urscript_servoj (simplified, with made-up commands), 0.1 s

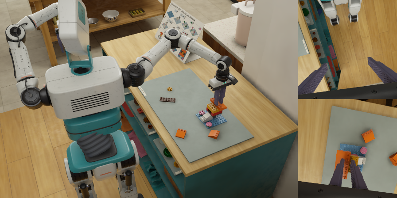R joints 106 52 86 94 80 80 26, -20 -681 938, -1 0 -100, -14 99 0, 19. L joints 128 6 -100 72 -53 97 -116, 440 -7 1171, 0 0 -100, 0 100 0, 128. Torso joints 370. Base. Camera -1179 69 2165, 71 -22 -67, -32 -95 -3
right: servoj([1.8575, 0.9105, 1.5056, 1.6457, 1.4023, 1.3897, 0.4551])
right: rq_move(216)
left: servoj([2.2280, 0.1057, -1.7453, 1.2490, -0.9222, 1.6927, -2.0169])
left: rq_move(0)
set_torso([0.370])
set_base([0.000, 0.000, 0.0000])

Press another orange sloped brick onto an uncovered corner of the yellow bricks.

right: servoj([1.8733, 0.8848, 1.4453, 1.7042, 1.3992, 1.4337, 0.4558])
right: rq_move(137)
